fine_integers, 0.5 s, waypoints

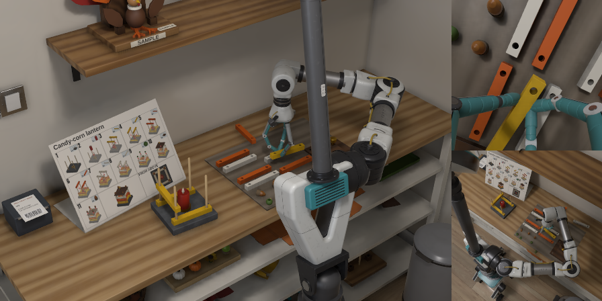R 513 -214 62, 0 0 -100, 100 -2 0, 10, tips 0 -15 197, 3 9 195, -4 9 196. Base. Camera -1100 1053 1482, 69 -45 -57, -54 -84 0
51252,-21378,6213,22387,22024,45,1023,0,-1527,19720,291,912,19495,-370,897,19558,0,0,0

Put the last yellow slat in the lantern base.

50804,-9795,15095,27813,14626,-14,5905,0,2598,17752,-3553,-2040,16798,3530,-2045,16752,11,-69,-1
